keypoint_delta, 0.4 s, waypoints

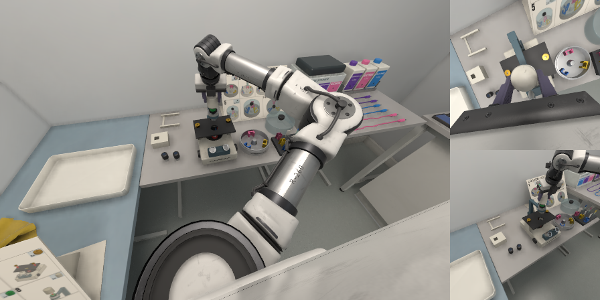R -54 374 587, -3 92 38, 100 1 5, 47. Base. Head -17 50. Camera 1451, 0 77 64, 100 0 0

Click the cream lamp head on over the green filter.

R499504501512501499493500498 B500500500 E501500
